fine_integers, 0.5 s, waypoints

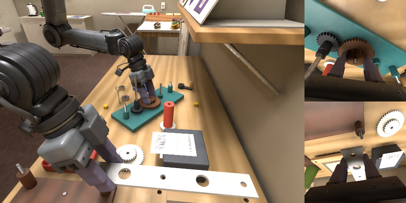R 326 -240 134, 42 0 -91, 0 100 0, 42. L 357 156 55, 32 -11 -94, 33 94 0, 45. Base. Camera 422 -420 409, -8 84 -54, 100 9 0
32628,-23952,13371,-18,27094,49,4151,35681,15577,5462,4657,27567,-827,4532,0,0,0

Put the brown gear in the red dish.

32616,-23990,13472,-17,27036,49,3168,35681,15577,8462,4650,27537,-841,3567,-26,40,1
